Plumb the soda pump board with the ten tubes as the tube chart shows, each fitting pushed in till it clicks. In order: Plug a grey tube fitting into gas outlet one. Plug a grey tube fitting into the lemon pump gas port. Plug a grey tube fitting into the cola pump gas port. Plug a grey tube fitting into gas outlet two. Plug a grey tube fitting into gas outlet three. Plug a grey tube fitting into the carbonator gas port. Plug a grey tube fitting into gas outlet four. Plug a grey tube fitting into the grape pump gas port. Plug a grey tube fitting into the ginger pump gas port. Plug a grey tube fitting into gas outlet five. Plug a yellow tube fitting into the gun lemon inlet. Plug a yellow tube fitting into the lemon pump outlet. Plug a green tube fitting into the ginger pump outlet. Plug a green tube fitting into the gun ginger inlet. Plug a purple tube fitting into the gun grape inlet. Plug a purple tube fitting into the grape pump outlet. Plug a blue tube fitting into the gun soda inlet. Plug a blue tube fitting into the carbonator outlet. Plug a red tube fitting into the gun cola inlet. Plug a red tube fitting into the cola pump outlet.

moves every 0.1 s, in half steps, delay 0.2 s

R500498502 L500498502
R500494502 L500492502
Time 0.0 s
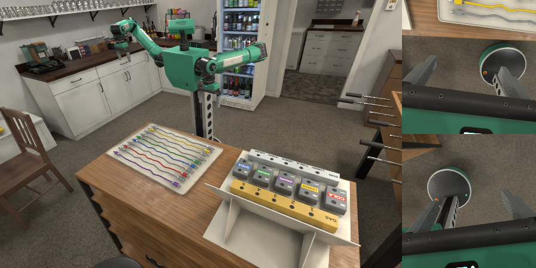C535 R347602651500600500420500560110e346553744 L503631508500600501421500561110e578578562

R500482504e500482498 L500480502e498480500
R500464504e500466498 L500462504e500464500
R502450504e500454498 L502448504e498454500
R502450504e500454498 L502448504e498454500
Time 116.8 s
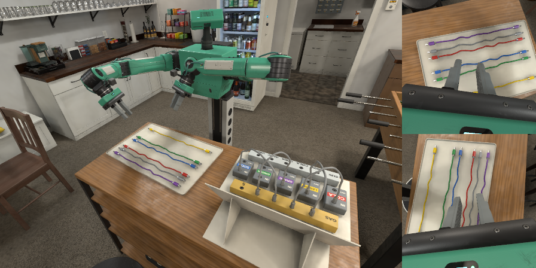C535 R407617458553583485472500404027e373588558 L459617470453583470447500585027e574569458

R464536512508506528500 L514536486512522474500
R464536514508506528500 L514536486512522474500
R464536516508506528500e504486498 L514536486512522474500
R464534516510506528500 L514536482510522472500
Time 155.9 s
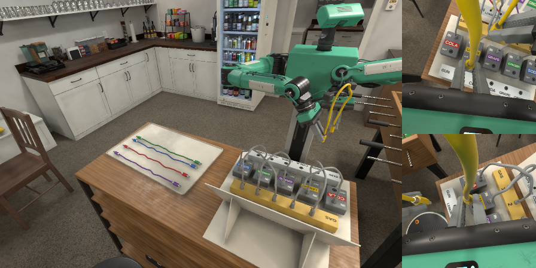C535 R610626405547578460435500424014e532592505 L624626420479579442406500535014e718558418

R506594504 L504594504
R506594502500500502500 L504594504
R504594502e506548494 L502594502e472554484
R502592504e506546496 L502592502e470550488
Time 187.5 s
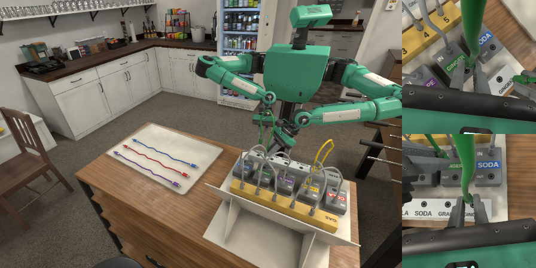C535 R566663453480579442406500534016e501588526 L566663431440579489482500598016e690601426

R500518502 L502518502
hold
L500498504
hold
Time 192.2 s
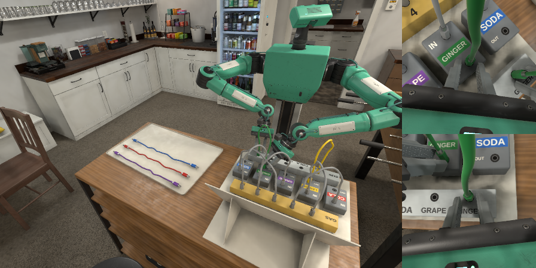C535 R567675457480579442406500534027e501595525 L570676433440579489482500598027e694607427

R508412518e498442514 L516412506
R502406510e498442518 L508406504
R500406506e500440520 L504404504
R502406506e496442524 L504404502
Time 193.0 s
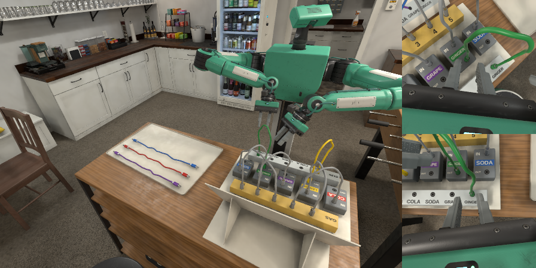C535 R570639463479579442406500534027e500570534 L577639434440579489482500598027e702587428

R500412504e502458524 L500412502
R500426504e504466520 L500426502
R502442502 L500442502
R502466502 L500466504
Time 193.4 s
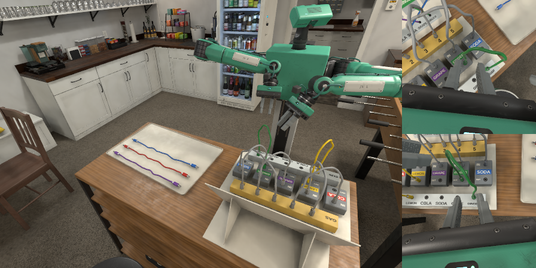C535 R570620463479579442406500534027e500561539 L577620434440579488482501598027e703579429

L500486502
L500498502
hold
hold
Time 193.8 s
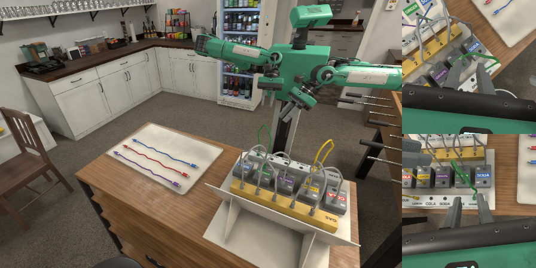C535 R570614463479579442406500534027e501559540 L577614434440579489482501598027e703577430

B501497500
R500498502 B503491499
B506483498
B509476497
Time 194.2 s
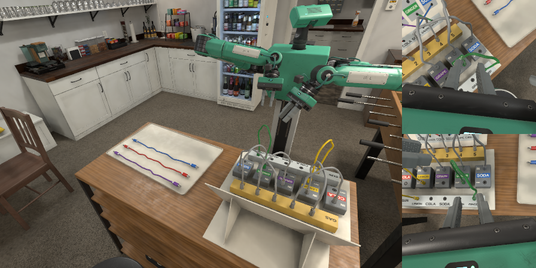C535 R570615464479579442406500534027e499559540 L577614434440579489482500598027e701577430

L492500504 B512468497
B514461496
B516455496
B518449495
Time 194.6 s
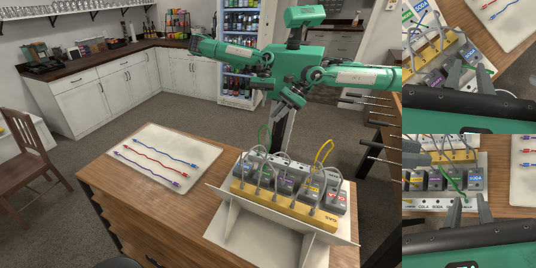C535 R556615466479579442406500535027e485559544 L563615436440579489483500599027e686577432

B520444494
B521440494
B522437494
B523434493
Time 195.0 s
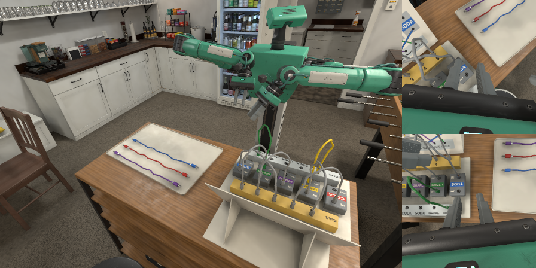C535 R532614471478579442407500536027e460559551 L538614442439579490484500599027e659577435

B525432493
B525431493
B524431493
B524432493
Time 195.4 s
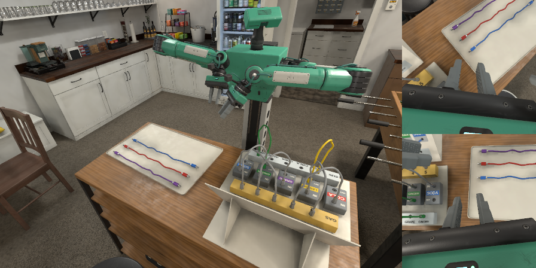C535 R500615479477579443407500538027e430559560 L506614449439579491486501599027e627577440

B523435493
B522438493
B521441494
B520445495
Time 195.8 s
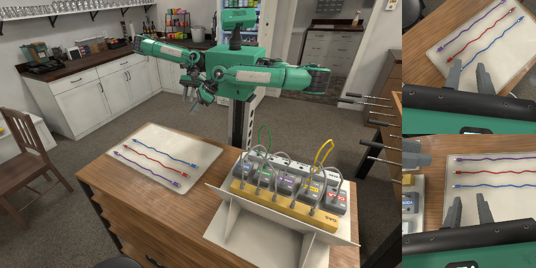C535 R468615487476579443408500540027e401559569 L473615457439579492488501599027e595577446

B518450495
B515456495
B513462496
B511470497
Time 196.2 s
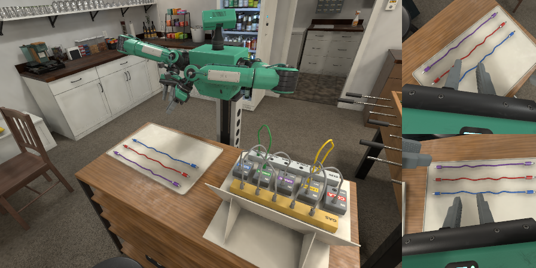C535 R443615494475579444409500541027e378559577 L448615464439579493490501599027e571577450

B508477498
B505485498
B503493499
hold
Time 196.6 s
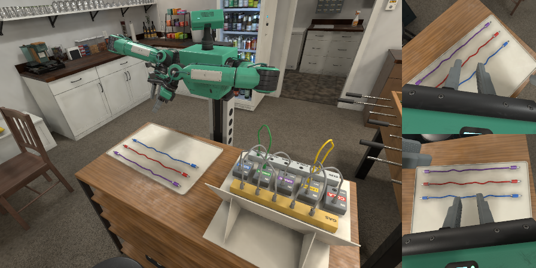C535 R430615498474579444409500542027e368559581 L434615468439579494491501600027e559577453

hold
hold
hold
hold
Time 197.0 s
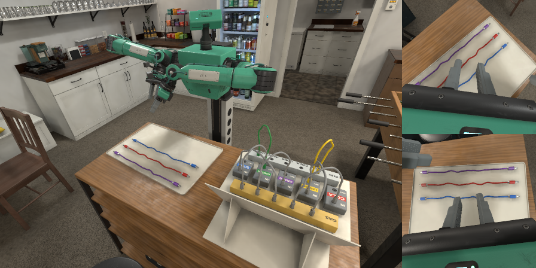C535 R430614498474579444409500542027e367559581 L434614468439579494491501600027e558577453

R494508504506494498500 L500506492500502494500
R488516506512488494500 L502516478502506486500
R480526506518482492500 L502526466502508478500
R474532508524478492500 L502532460502510476500
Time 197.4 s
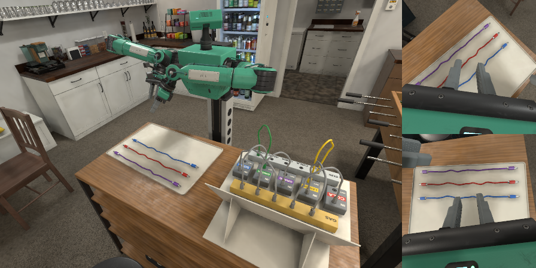C535 R429616498476581446408500539027e365561582 L434616467441581495492501600027e557578453

R472534508526474492500 L506532460500512474500
R472532508526474492500 L508532460500512472500
R472534508526476494500 L510532460500512472500
R468534506526476496500 L510534462500512474500
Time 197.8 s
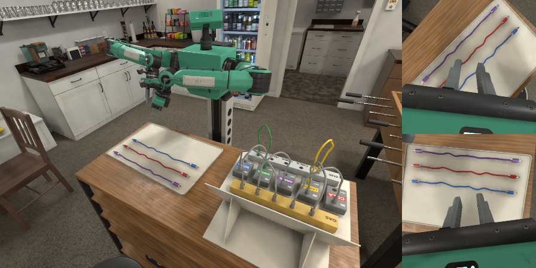C535 R423623499490590457403500523027e360568587 L434622458457590500500501600027e550579452

R468536504528476498500 L512534462498510474500
R468534502528476498500e500518488 L512534462498510472500e454498504
R466534502528476500500 L514534462496512472500
R464532502526476502500 L516532464496512474500
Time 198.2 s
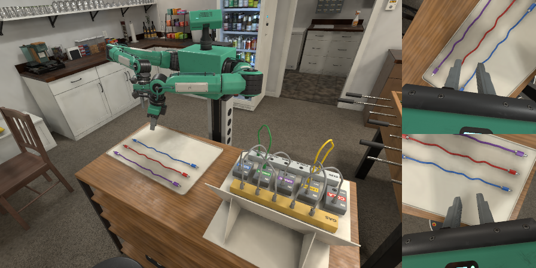C535 R416630500499597475400500506027e359573587 L436630449475597502509500600027e542579453

R464536502526476502500 L516532464496510474500
R464536500526476504500 L518534466496510472500
R460534498528476504500 L518536468494512472500
R460534496528476506503 L518536468494512474503
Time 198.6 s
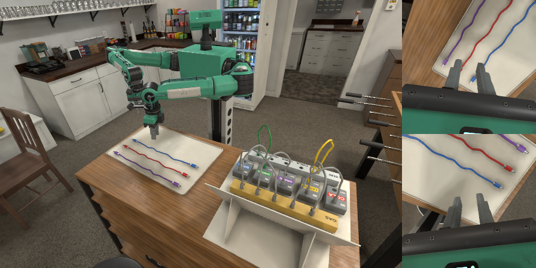C535 R408638500501600495401500488027e360577582 L439638441495600501517500598027e533580454

R460536496526476508500 L520534470492512474500
R460536494524476510500 L522534472492512474500e454508510
R458536492524476510500 L522534472492512474500e456506512
R458534490524476510500 L522534474492510474500
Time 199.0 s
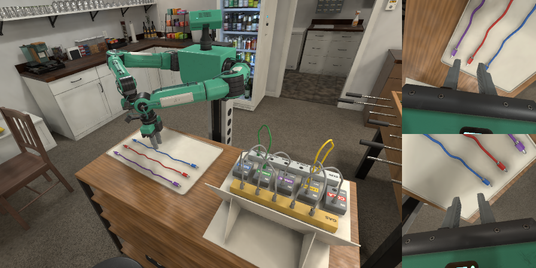C535 R399646499496599514405500470030e363581574 L442646434515599496526500596030e525582456

R456538490524476512500 L522536476492510474500
R456538488524476514500e532514450 L522538476490512474500
R456538486524476516500e536514448 L522538478490512474500
R456536484522476516500 L522538480490512474500
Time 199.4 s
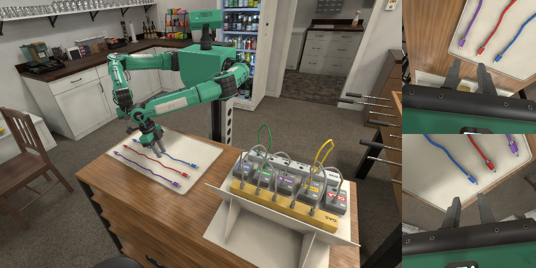C535 R389654496485594530411501454030e368584565 L446654428533594489534499594030e517585458

R456538484520476516500 L524538482488512476500
R454540482520476518500 L524538484488512476500
R454540480520476518500 L524540486488512476500
R456540476520476520500 L522542486488512476500
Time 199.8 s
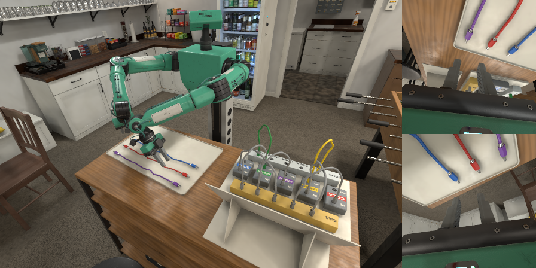C535 R380663493468585541421500439030e375588555 L451663423547585478542500591030e511590459

R456544474518474520500 L522542488486512476500
R456544474516474520500 L520544492486512476500e466534516
R460542476514478520500 L518542494488510478500e466532518
R468538476510480518500 L514536496490508482500
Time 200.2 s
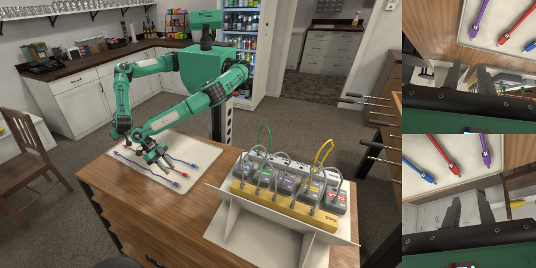C535 R370673487450573546433501426030e383596546 L455672419559573466550500587030e505596462

R476530482508484514500 L512528498492508486500
R484520488506490510500 L508520500494506492500
R494510494502494506500 L506510502496502496500
hold
